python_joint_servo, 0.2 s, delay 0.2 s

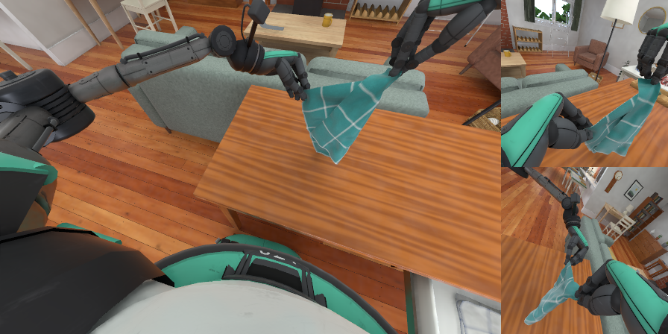R joints 82 60 -53 107 104 -75 -14, 479 -156 1093, -1 11 -99, 48 87 9, 0, tips 14 44 124, 23 49 125, 5 47 125, -12 47 122, -27 49 109. L joints 76 48 -73 102 103 -37 30, 511 -8 995, -30 -71 -64, -91 42 -5, 0, tips 14 -40 126, 21 -51 126, 4 -51 126, -13 -47 121, -27 -49 110. Torso joints 243. Base. Head 15 54. Camera 122 19 1276, 46 15 -87, 26 -97 -3
right.servo_j([1.435, 1.046, -0.917, 1.866, 1.818, -1.314, -0.251])
right.gripper.move(0.000)
right.move_thumb(0.014, 0.044, 0.124)
right.move_index(0.023, 0.049, 0.125)
right.move_middle(0.005, 0.047, 0.125)
right.move_ring(-0.012, 0.047, 0.122)
right.move_little(-0.027, 0.049, 0.109)
left.servo_j([1.321, 0.839, -1.271, 1.778, 1.804, -0.644, 0.520])
left.gripper.move(0.000)
left.move_thumb(0.014, -0.040, 0.126)
left.move_index(0.021, -0.051, 0.126)
left.move_middle(0.004, -0.051, 0.126)
left.move_ring(-0.013, -0.047, 0.121)
left.move_little(-0.027, -0.049, 0.110)
torso.move(0.243)
base.move(0.000, 0.000, 0.000)
head.move(0.263, 0.942)

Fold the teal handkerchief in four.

right.servo_j([1.408, 1.126, -0.928, 1.968, 1.697, -1.212, 0.003])
right.move_thumb(0.017, 0.064, 0.116)
right.move_index(0.020, 0.037, 0.121)
right.move_middle(0.004, 0.042, 0.123)
right.move_ring(-0.012, 0.048, 0.122)
right.move_little(-0.027, 0.050, 0.109)
left.servo_j([1.441, 0.875, -1.330, 1.861, 1.623, -0.684, 0.682])
left.move_thumb(0.017, -0.063, 0.117)
left.move_index(0.020, -0.039, 0.121)
left.move_middle(0.005, -0.046, 0.123)
left.move_ring(-0.013, -0.048, 0.121)
